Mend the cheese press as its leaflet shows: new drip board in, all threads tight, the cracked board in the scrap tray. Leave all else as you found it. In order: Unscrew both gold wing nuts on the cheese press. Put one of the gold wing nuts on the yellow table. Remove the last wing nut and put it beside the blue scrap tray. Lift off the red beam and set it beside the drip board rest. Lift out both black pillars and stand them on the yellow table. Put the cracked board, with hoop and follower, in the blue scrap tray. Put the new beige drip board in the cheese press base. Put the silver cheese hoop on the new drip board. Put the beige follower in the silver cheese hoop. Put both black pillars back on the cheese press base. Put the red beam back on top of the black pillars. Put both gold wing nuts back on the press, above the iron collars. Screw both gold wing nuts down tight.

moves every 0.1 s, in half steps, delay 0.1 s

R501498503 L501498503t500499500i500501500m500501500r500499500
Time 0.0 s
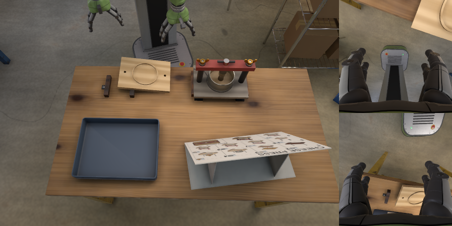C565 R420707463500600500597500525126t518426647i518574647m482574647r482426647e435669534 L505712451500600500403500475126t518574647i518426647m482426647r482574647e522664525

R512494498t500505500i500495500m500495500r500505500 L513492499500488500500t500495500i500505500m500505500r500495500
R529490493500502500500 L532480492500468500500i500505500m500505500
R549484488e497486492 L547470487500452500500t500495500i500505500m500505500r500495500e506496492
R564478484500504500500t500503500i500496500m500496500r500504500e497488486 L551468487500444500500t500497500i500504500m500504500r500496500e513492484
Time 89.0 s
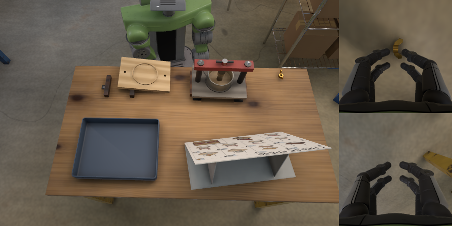C565 R356875463501600500571499430017t518483647i518517647m482517647r482483647e426834485 L562940412500600500555500583025t518521646i518480647m482480647r482520647e550859485

L500518500
L501508498
L500502500
hold
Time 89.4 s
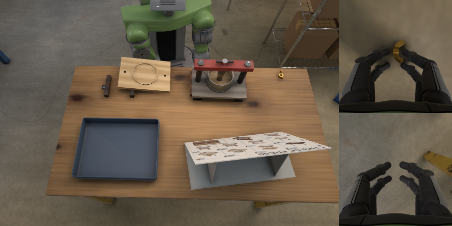C565 R356875463501600500571499430017t518483647i518517647m482517647r482483647e426834485 L562944412500600500555500583025t518521646i518480647m482480647r482520647e550859485

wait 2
Lt500496500i500505500m500505500r500495500
hold
Lt500496500i500505500m500505500r500495500
Lt500496500i500505500m500505500r500494500
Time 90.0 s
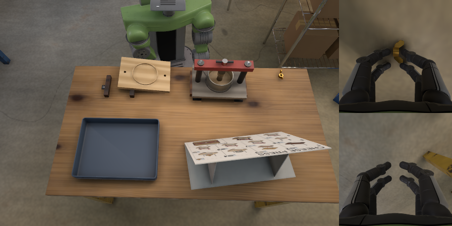C565 R356875463501600500571499430017t518483647i518517647m482517647r482483647e426834485 L562944412500600500555500583017t518517646i518484647m482483647r482517647e550859485

Lt500496500i500505500m500505500r500495500
Lt500496500i500505500m500505500r500494500
Lt500496500i500505500m500505500r500494500
Lt500496500i500505500m500505500r500494500
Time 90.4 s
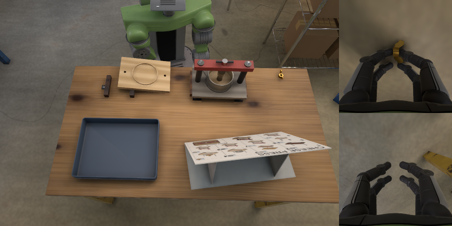C565 R356875463501600500571499430017t518483647i518517647m482517647r482483647e426834485 L562944412500600500555500583008t518513646i518489647m482489647r482511647e550859485

Lt500501500i500501500m500505500r500494500
Lt500499500i500502499m500503500r500498500
Lt500493497i500511495m500508496r500492496
Lt500487494i500519491m500516491r500484491
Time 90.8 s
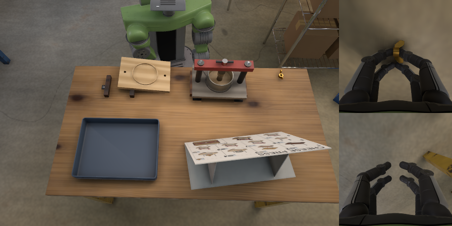C565 R356875463501600500571499430017t518483647i518517647m482517647r482483647e426834485 L562943412500600500555500583007t518512647i518490647m482492647r482506647e550859485

Lt500483492i500524487m500522487r500478487
Li500523488
Lm500520489
hold
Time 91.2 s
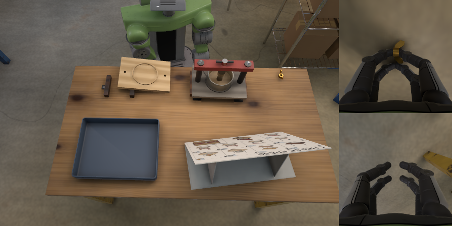C565 R356875463501600500571499430017t518483647i518517647m482517647r482483647e426834485 L562944412500600500555500583002t518510646i518492646m482494645r482505646e550859485

Lt500490496i500516493m500514494r500486493
Lt500494498i500510496m500508497r500492496
Lm500508496
Lr500491496
L500494500
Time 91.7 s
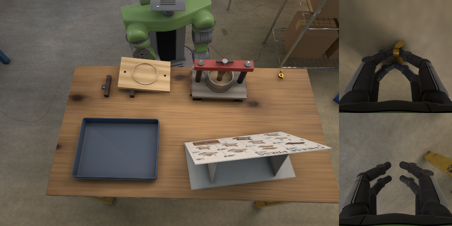C565 R356875463501600500571499430017t518483647i518517647m482517647r482483647e426834485 L562944412500600500555500583003t518511646i518491647m482494646r482505646e550859485

L500486500
L500480500
L500476500
L500478500
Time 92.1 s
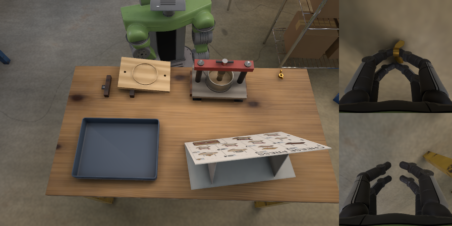C565 R356875463501600500571499430017t518483647i518517647m482517647r482483647e426834485 L562941412500600500555500583003t518511646i518491647m482494646r482505646e550860486

hold
hold
hold
hold
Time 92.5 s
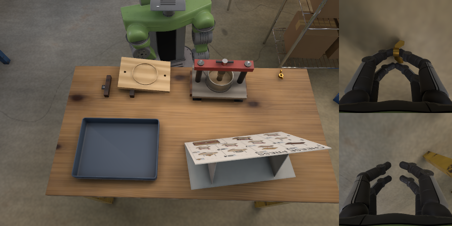C565 R356875463501600500571499430017t518483647i518517647m482517647r482483647e426834485 L562939412500600500555500583003t518511646i518491647m482494646r482505646e550860486

hold
L502470501500502500500
L507440505500506500500
L519422517500510500500t500492496i500512495m500510495r500490495
L535420530502514501500t500490496i500514494m500512495r500487494
